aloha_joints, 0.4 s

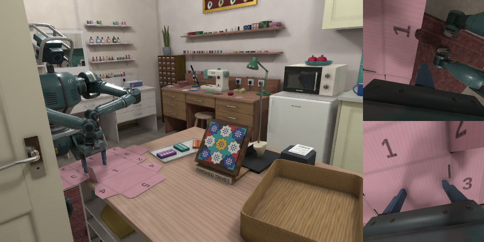R joints 91 15 -116 79 -84 65 -118, 498 -63 15, 1 0 -100, 1 -100 0, 92. L joints 77 27 -103 119 70 -79 6, 313 54 13, 0 -1 -100, -100 0 0, 0. Torso joints 355. Base. Camera 1536 -593 557, -63 72 -29, 76 65 -4
[1.336, 0.467, -1.796, 2.085, 1.222, -1.383, 0.104, 0.00, 1.591, 0.267, -2.031, 1.380, -1.460, 1.130, -2.068, 0.83, 0.355, 0.000, 0.000, 0.000]

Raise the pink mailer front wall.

[1.340, 0.468, -1.789, 2.073, 1.235, -1.382, 0.089, 0.00, 1.563, 0.246, -2.050, 1.348, -1.468, 1.129, -2.069, 0.84, 0.353, 0.000, 0.000, 0.000]
